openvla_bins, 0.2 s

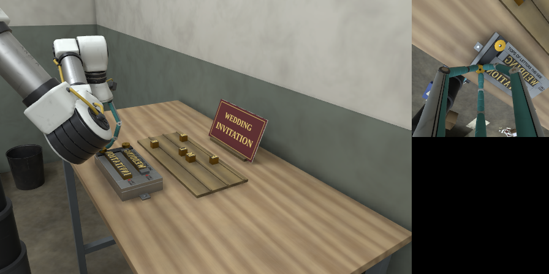R -321 26 1065, -3 92 40, 65 32 -69, 14, tips 0 -12 199, 12 7 199, -12 9 199. Base. Camera 529, 3 -92 -40

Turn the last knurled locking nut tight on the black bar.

129 125 127 128 128 128 26 128 127 128 128 128 128 128 127 128 128 128 128
